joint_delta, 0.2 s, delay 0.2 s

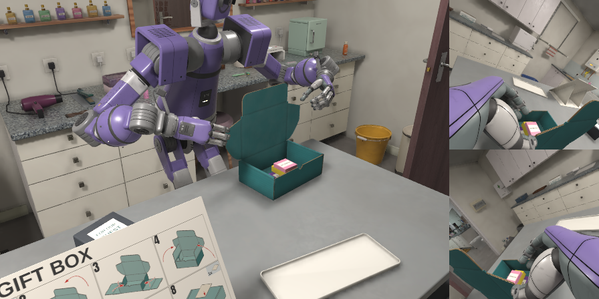R joints 8 52 22 126 110 -60 26, 372 -191 1053, -17 89 -42, 98 19 0, 36, tips 15 22 124, 21 72 125, 4 72 125, -13 72 121. L joints 5 51 28 123 112 -62 23, 370 218 1052, -14 -89 -42, -99 16 0, 36, tips 15 -21 124, 21 -72 125, 4 -72 125, -13 -72 122. Torso joints 447. Base. Camera 1147 -786 1467, -70 56 -44, 63 78 -3

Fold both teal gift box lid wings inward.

R501499494503495505502501t500500500i500500500m500500500r500500500 L493495501510494504503501t500501500i500500500m500500500r500500500 B500500500
